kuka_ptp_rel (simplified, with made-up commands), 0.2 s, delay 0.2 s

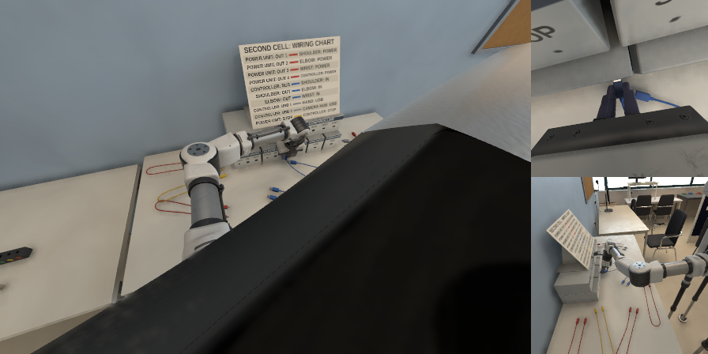R joints 11 86 97 83 -67 -78 -79, 658 -488 40, 32 -11 -94, -34 -94 0, 14. Torso joints 649. Base. Head -37 51. Camera 230 -45 635, 50 -38 -78, -60 -80 0

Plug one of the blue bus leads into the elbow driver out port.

PTP_REL {A1 0.22, A2 -0.12, A3 -0.09, A4 -0.72, A5 -0.04, A6 0.12, A7 0.50}
GRIP(0.2)
